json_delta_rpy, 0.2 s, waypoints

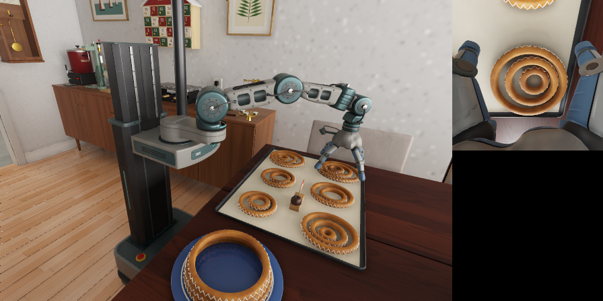R 660 323 39, -1 0 -100, 67 74 0, 160, tips 0 -113 145, 112 0 145, 0 113 145, -113 0 145. Base. Camera 684 -660 478, -46 78 -41, 85 52 4

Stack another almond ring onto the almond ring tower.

{"arm": {"position": {"x": 1.0, "y": 2.0, "z": -10.2}, "rotation": {"roll": 0.0, "pitch": -0.5, "yaw": 0.1}, "thumb": {"thumb_x": 0.0, "thumb_y": -0.4, "thumb_z": -0.1}, "index": {"index_x": 0.2, "index_y": 0.0, "index_z": -0.2}, "middle": {"middle_x": 0.0, "middle_y": -0.6, "middle_z": 0.3}, "ring": {"ring_x": -0.6, "ring_y": 0.0, "ring_z": -0.6}}, "base": {"forward": 0.2, "left": 0.0, "turn_left": 0.0}}
